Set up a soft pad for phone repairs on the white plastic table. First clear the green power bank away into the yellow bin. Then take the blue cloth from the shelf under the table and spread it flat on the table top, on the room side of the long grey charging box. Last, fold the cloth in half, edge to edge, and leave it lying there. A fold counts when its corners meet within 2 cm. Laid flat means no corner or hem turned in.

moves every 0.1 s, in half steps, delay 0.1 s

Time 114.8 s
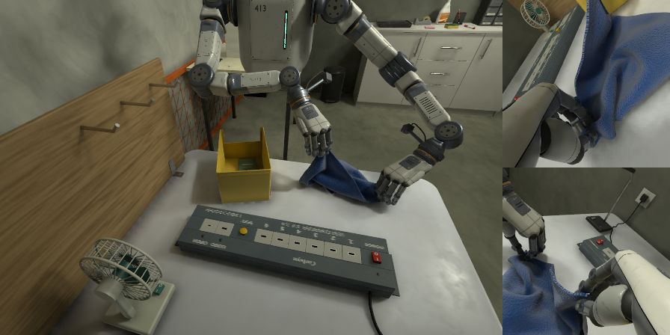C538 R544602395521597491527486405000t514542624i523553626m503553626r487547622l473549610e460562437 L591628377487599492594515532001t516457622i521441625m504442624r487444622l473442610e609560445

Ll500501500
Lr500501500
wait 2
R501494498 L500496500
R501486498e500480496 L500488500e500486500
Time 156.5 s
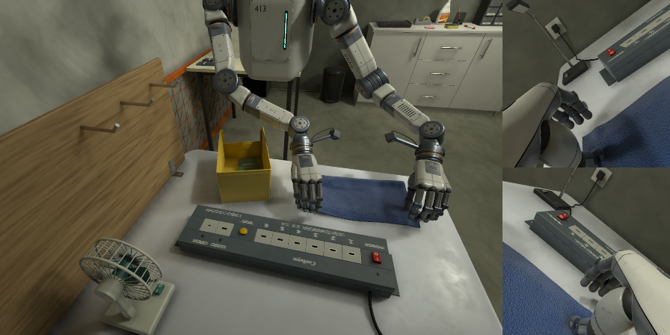C538 R534627368504594467498467406042t515519625i521575625m504576625r487576621l472578609e477567441 L599624358480592467528538588042t515482624i521425625m504424625r488424622l473422609e597574455

hold
hold
R490484493 L500486487
R480472486t500498500 L500472473
R465484476t500499500e470488485 L499482453
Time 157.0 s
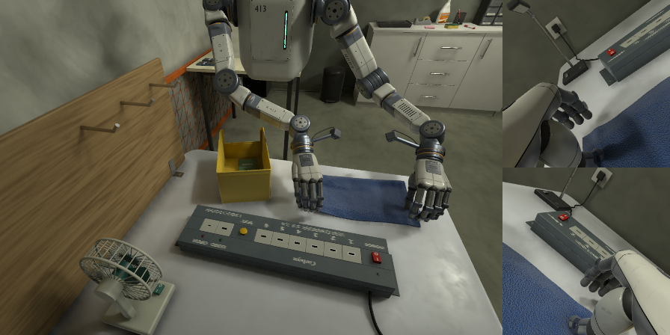C538 R534625367504594467498467406042t515518625i521575625m504576625r487576621l472578609e477567441 L599623357480592467528538588042t515482624i521425625m504424625r488424622l473422609e598573455

R458504472t499500500e475490487 L502504443
R469524477t500501500 L501524458
R487532491 L500530482
R496522498 L500522496
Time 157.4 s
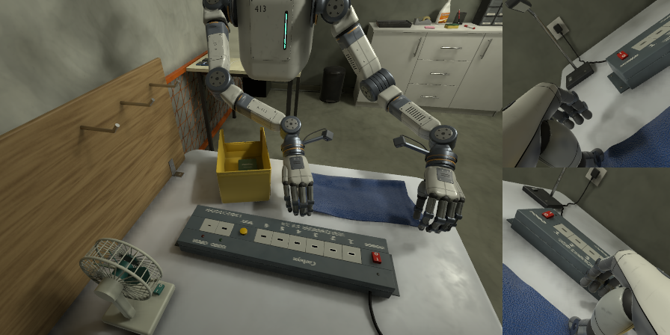C538 R526625362504594467497467406043t515518625i521575625m504576625r487576621l472578609e472565439 L600623348480592467528537588042t515482624i521425625m504424625r488424622l473422609e596571444

hold
hold
Rt499499500 L500504500
hold
hold
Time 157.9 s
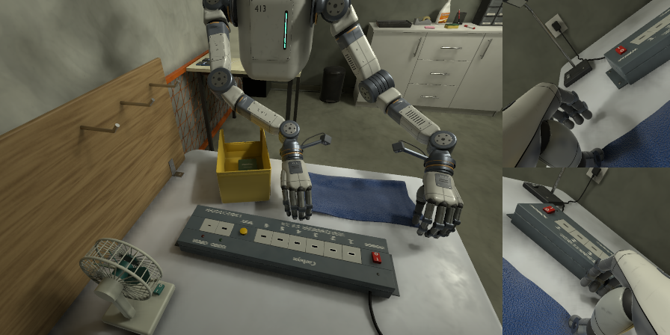C538 R526627362505594467497467406041t515519624i521575625m504576625r487576621l472578609e473565439 L600625347480592467528538588042t515481624i521425625m504424625r488424622l473422609e595572442

R504504502t499498500 L503502504
R507504504 L506504505
R508504506 L509504505
R508504506 L509502505t499502501
R509504505 L508502506t499503501
